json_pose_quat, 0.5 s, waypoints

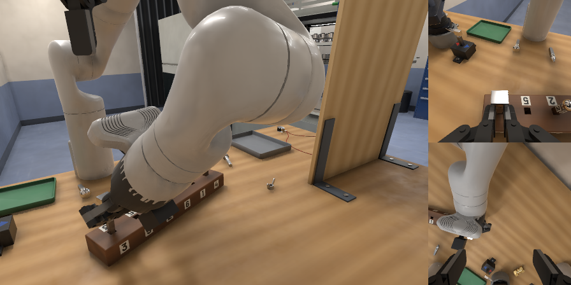R 376 3 313, 0 0 -100, 0 -100 0, 85. L 318 106 81, -71 22 -66, 29 96 1, 9. Camera 574 -149 303, -33 88 -34, 94 34 -3
{"right": {"position": [0.376, 0.003, 0.313], "rotation": [0.000, -1.000, 0.000, 0.000], "gripper": 0.085}, "left": {"position": [0.318, 0.106, 0.081], "rotation": [0.406, -0.133, -0.902, -0.064], "gripper": 0.009}}

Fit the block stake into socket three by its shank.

{"left": {"position": [0.318, 0.106, 0.076], "gripper": 0.000}}
